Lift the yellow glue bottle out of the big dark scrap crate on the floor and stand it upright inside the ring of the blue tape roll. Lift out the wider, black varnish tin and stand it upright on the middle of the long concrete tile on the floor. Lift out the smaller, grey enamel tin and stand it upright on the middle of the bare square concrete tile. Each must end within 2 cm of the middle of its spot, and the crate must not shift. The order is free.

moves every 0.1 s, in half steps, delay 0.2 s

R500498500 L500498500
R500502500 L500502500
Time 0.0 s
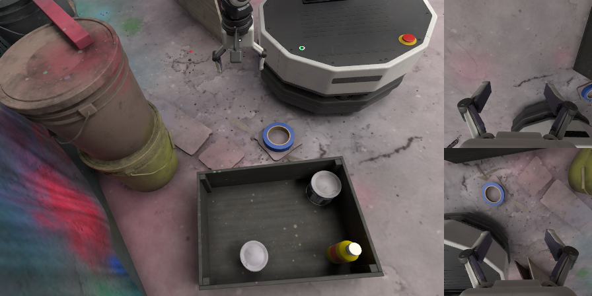C561 R498615375500600500400500503096e467489364 L644627308500600500400500503096e645499339

R500512502e504516498 L500514502e500518500
R502528502e502530498 L500528502e500534500
R502540502e504542498 L500540500e500546500
R500548500e508550492 L500548500e500554498
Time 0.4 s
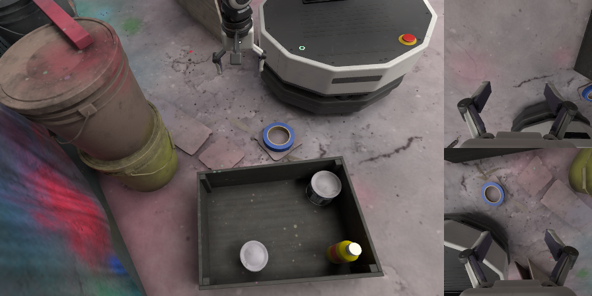C561 R498618375500600500400500503096e468492364 L644630308500600500400500503096e645503339

R500548500e507550490 L500550502e500554498
R500544502e506546494 L502544500e500548498
R500538500e504540496 L502538500e502542500
R500534500e502536498 L500534502e500540500
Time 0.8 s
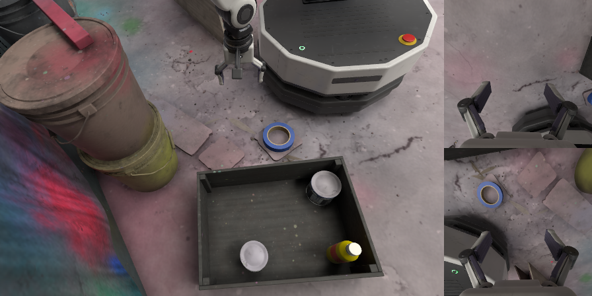C561 R498629375500600500400500503096e468503363 L644641308500600500400500503096e645513338

R500534500e502538498 L500536502e500540500
R500532500e502536500 L500532500e500538500
R502532500e502536500 L500532500e500538500
R502538502e504542498 L500538500e500544500
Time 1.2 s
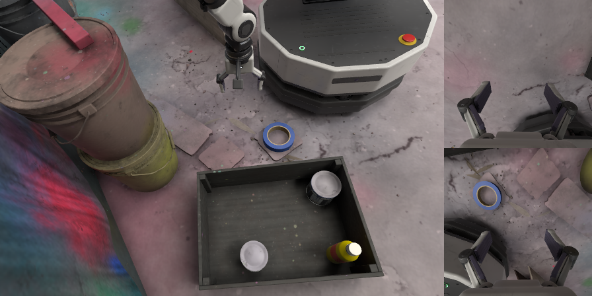C561 R498637375500600500400500503096e468511363 L644649308500600500400500503096e645521338

R500540502e502544498 L500540500e500546500
R500536500e500538500 L500536500e500542500
R500526500e496530508 L500526500e500532502
Re496518508 L500514502
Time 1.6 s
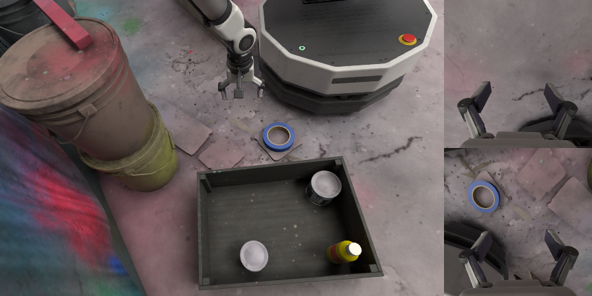C561 R498645375500600500400500503096e468519363 L644657308500600500400500503096e645530339

R500502502
R500498500
hold
hold
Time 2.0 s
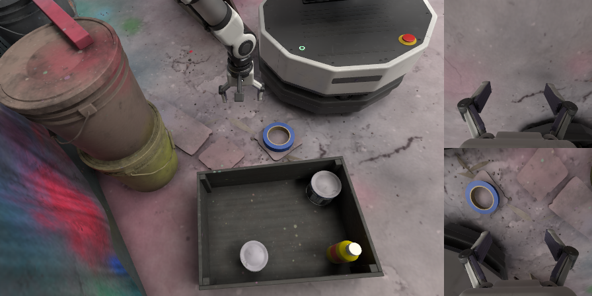C561 R498647375500600500400500503096e467521364 L644658308500600500400500503096e645531339

R508500492498498500460
R519502481498492500460
R534504464496484500460
R547504449492478500460
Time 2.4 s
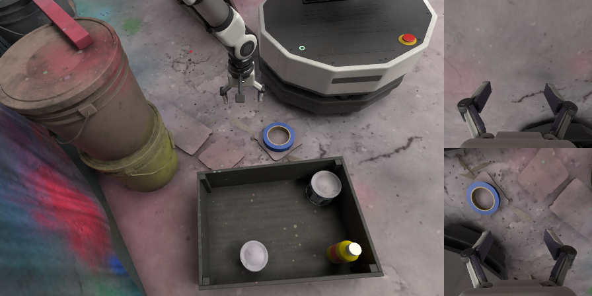C561 R499647373500600500400500500075e472520361 L644659308500600500400500503096e645531339

R555500441490470499460
R559498439488464497460
R555496441488462497482
R551494443488462495500
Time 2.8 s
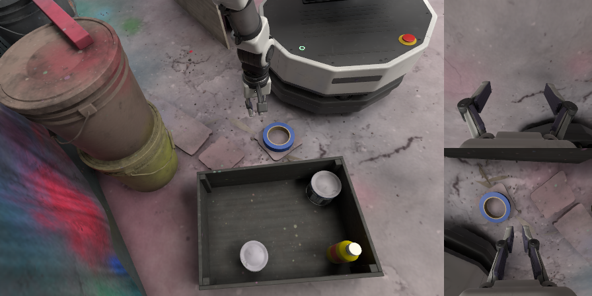C561 R511648361501600493402500479000e498517349 L644659308500600500400500503096e645531339

R549494445488462493500
R545494447490464493500
R545494449490464493500
R545494449490462493500
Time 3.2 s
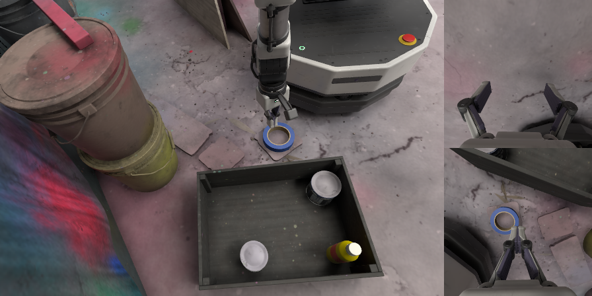C561 R521647349507599487411500454000e514515347 L644659308500600500400500503096e645531339

R543496449490462493500
R543498449489462491500
R543498451491462490500
R545500451491462490500
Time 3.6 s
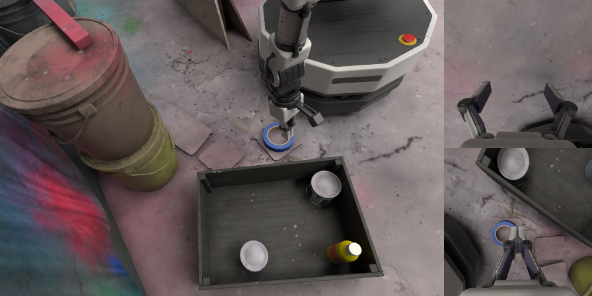C561 R531647338516597483428500431000e523515347 L644659308500600500400500503096e645531339

R547502451491462488500
R549506451491464488500
R551510449493464488500 L500498500
R553518449495464488500
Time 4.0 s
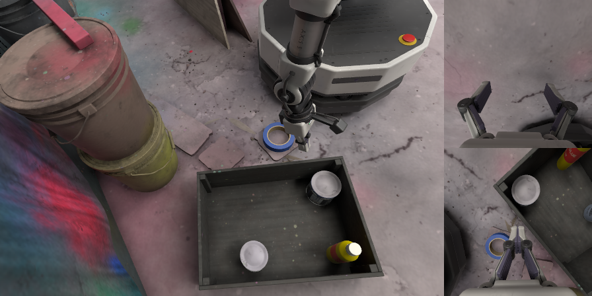C561 R541648328527595484449500414000e528518346 L644659308500600500400500503096e645531339

R553528453495464488500
R552540457495466488500
R542546468495474490500
R533546480498482492500
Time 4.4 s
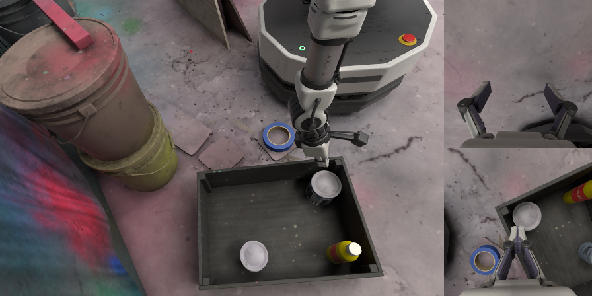C561 R552654318537592490474500403000e533528343 L644659308500600500400500503096e645531339

R519534489498488496500
R510522495
hold
R500502500
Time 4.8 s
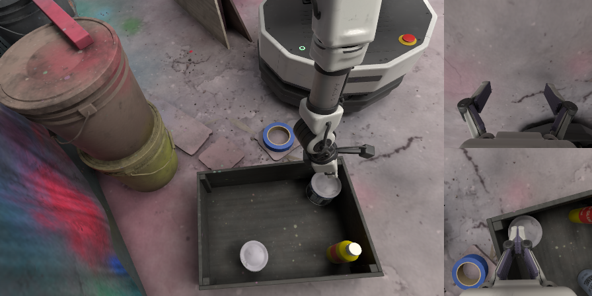C561 R557662315541591493484500401000e535537342 L644659308500600500400500503096e645531339

hold
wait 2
R500498502
R500502502
R502508502
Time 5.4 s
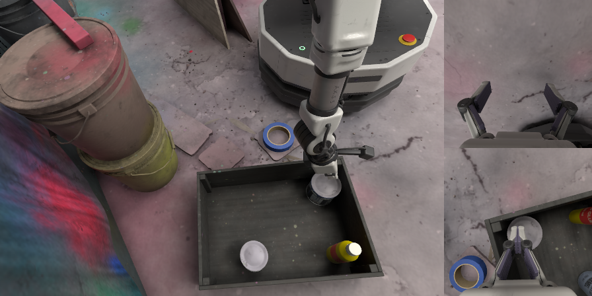C561 R557662315541591493483500401000e535537342 L644659308500600500400500503096e645531339

R502516504
R502520504
R502518502
R502516504
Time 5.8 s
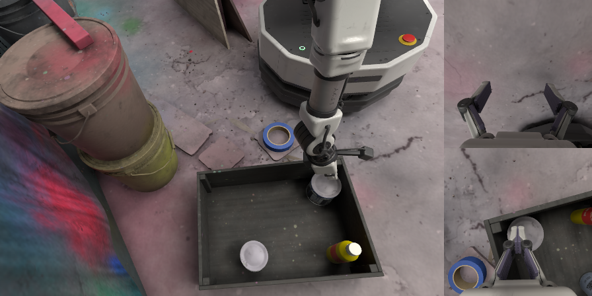C561 R558665315541591493483500401000e535540342 L644659308500600500400500503096e645531339

R502512504
R502506502
R500502498
R498502494
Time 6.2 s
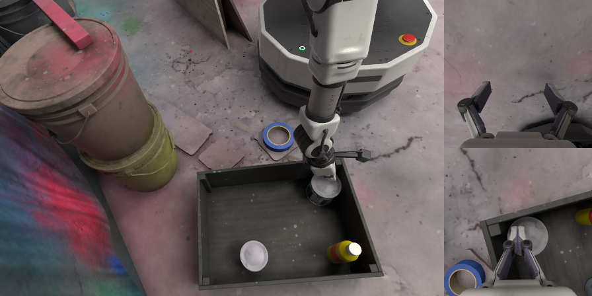C561 R558668316541591493483500401000e535543341 L644659308500600500400500503096e645531339

R495502490
R495502490
R496502494
hold
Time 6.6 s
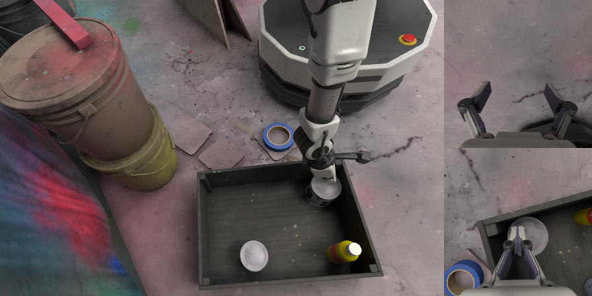C561 R558668314541591493483500401000e534544341 L644659308500600500400500503096e645531339

hold
hold
R498502496
R495502490
R491502484
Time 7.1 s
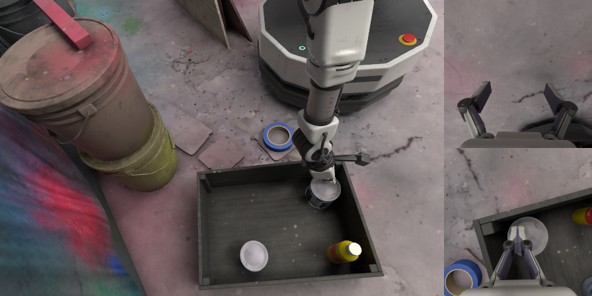C561 R557668313541591493483500401000e533544341 L644659308500600500400500503096e645531339

R489502477
R486502473
R486502471
R486502471
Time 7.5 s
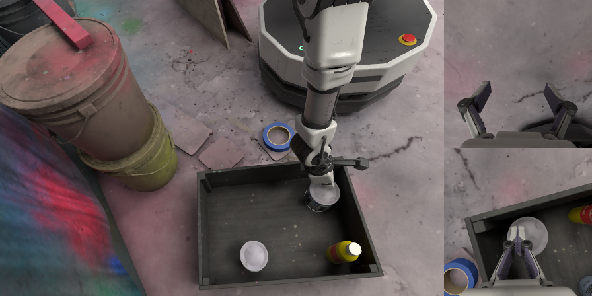C561 R555668309541591493483500401000e531545341 L644659308500600500400500503096e645531339

R486502473
R489502481
R493500488
R498494494
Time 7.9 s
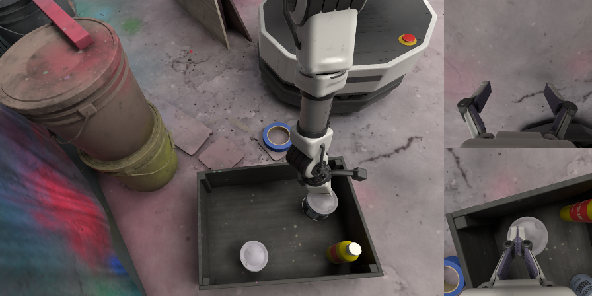C561 R552668303541591493483500401000e528548341 L644659308500600500400500503096e645531339

R500486498
R500480500
R500480500
R500488500
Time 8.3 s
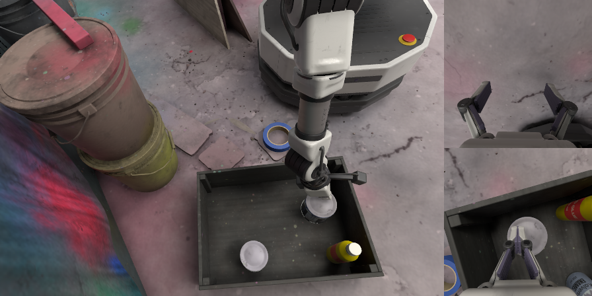C561 R552666302541591493483500401000e528546341 L644659308500600500400500503096e645531339

hold
hold
R500498502
hold
R498498500500500496540
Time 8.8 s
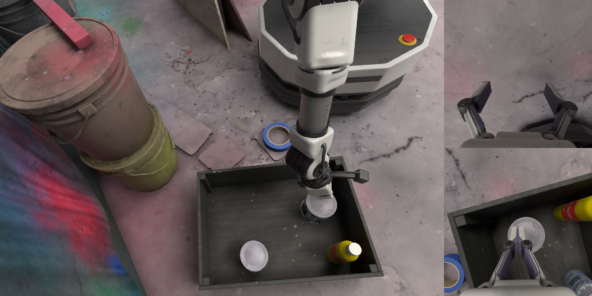C561 R552665302541591493483500401000e528545341 L644659308500600500400500503096e645531339

R496500498500500492540
R492500494497500484540
R489498491495502474540
R487500491494502468540
R487502491494502464540
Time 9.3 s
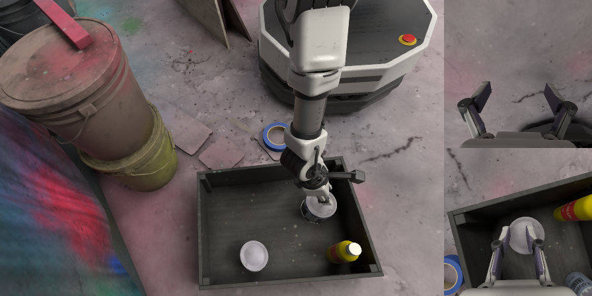C561 R551665301549587492483500401044e523548341 L644659308500600500400500503096e645531339

R489502491492502464521
R494506492492502464500
R498516492492502468500
R502528496494502472500
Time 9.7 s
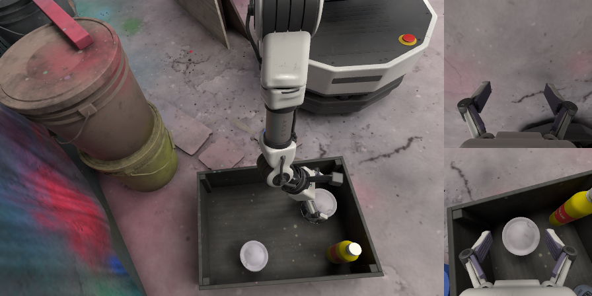C561 R548665299569571487482500402096e514558342 L644659308500600500400500503096e645531339

R506540498497502480500
R510552499497502490500
R512554499
R512548499
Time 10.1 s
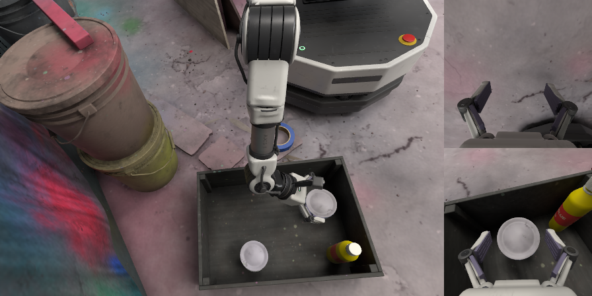C561 R549673298580558485481500402096e512575345 L644659308500600500400500503096e645531339

R510534499
R506522500
R502510500
hold
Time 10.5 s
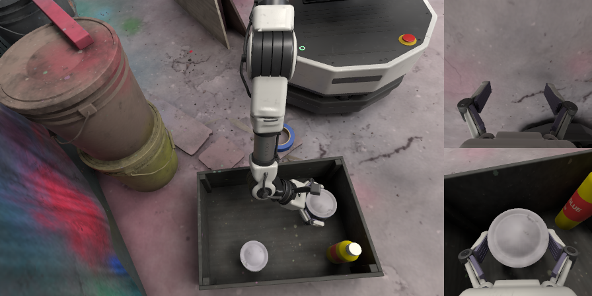C561 R551682297581557484481500402096e514586349 L644659308500600500400500503096e645531339

R500498500
hold
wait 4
R500496502
hold
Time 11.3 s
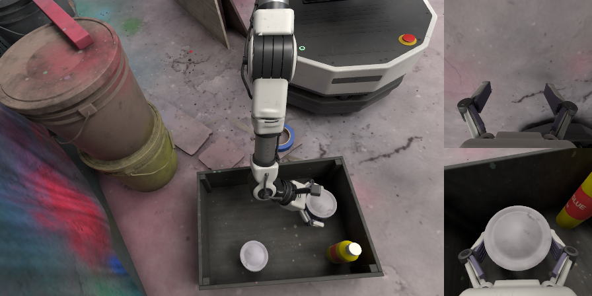C561 R551683297580557484480500402096e514586349 L644659308500600500400500503096e645531339

hold
hold
R500498500500500500460
R500498500500500500460
R500498500500500500460
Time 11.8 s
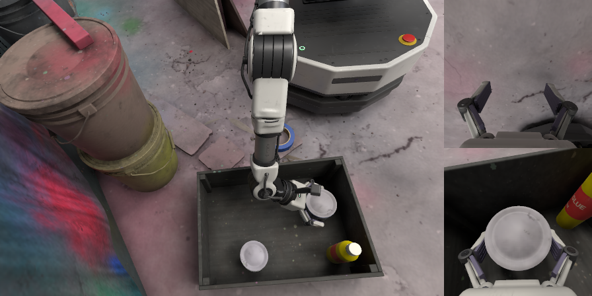C561 R551683297580557484480500402096e514586349 L644659308500600500400500503096e645531339

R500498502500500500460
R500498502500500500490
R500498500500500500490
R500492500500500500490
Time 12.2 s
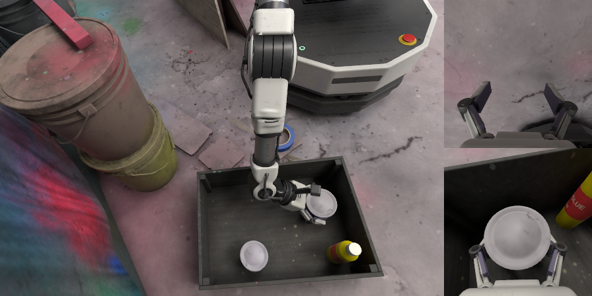C561 R551683297580557484480500402079e514586349 L644659308500600500400500503096e645531339

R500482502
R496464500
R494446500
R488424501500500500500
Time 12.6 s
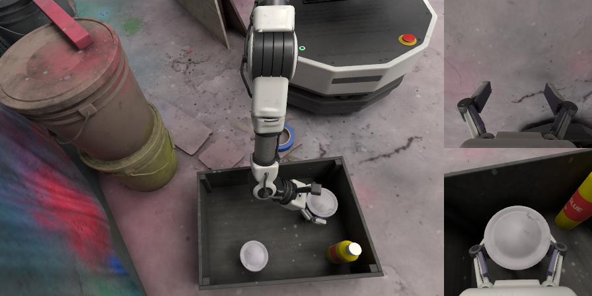C561 R551679297580557483480500402080e513581347 L644659308500600500400500503096e645531339

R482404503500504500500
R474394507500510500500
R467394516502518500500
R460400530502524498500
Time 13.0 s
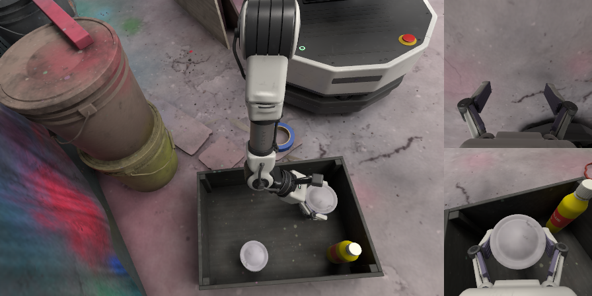C561 R547661298579558479475499403082e509558342 L644659308500600500400500503096e645531339

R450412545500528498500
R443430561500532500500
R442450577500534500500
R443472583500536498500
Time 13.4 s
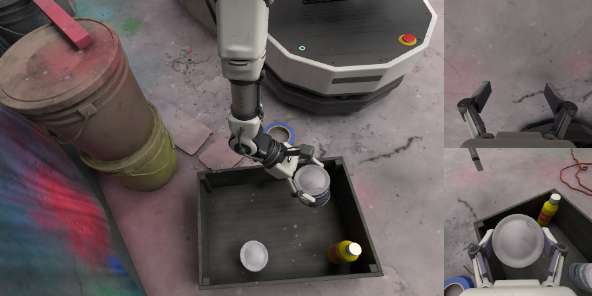C561 R536643307573558463455499411081e497534345 L644659308500600500400500503096e645531339

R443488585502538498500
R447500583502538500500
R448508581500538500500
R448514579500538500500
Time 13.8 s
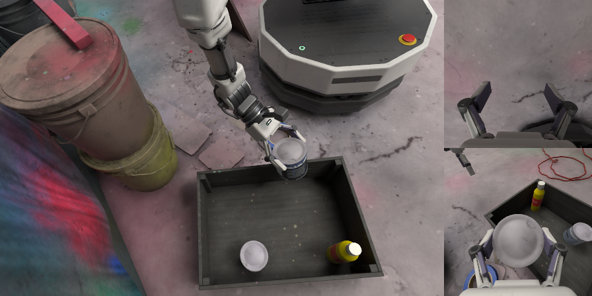C561 R525639325560557444432500427080e479530354 L644659308500600500400500503096e645531339

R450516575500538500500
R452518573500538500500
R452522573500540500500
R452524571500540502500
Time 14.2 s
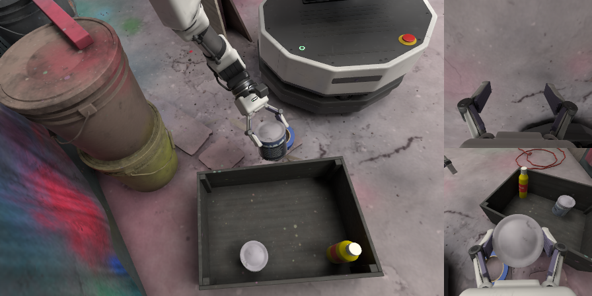C561 R514642341542557430414500449080e465539361 L644659308500600500400500503096e645531339

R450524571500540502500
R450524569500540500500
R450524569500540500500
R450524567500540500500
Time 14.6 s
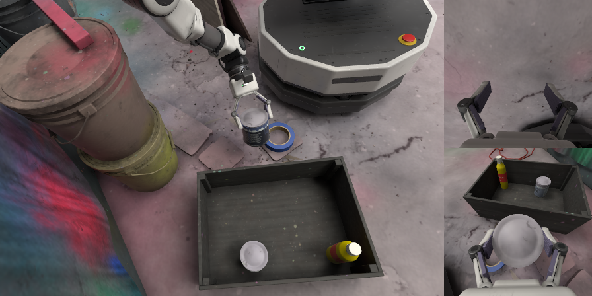C561 R504648356520557421403500475080e460554366 L644659308500600500400500503096e645532339

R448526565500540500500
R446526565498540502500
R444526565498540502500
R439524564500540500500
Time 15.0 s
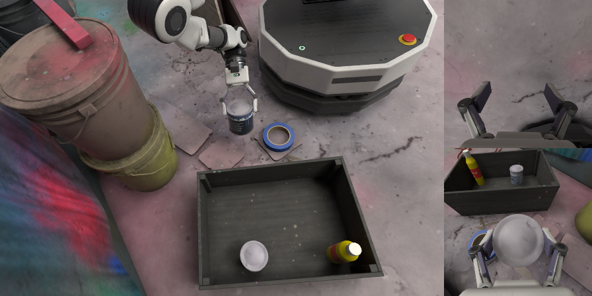C561 R493653370497557418400500504080e461569367 L644659308500600500400500503096e645532339

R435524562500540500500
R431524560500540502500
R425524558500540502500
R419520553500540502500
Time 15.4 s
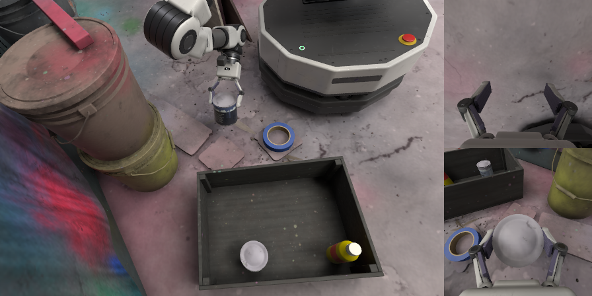C561 R479659383474557422405501532080e462581371 L644659308500600500400500503096e645532339

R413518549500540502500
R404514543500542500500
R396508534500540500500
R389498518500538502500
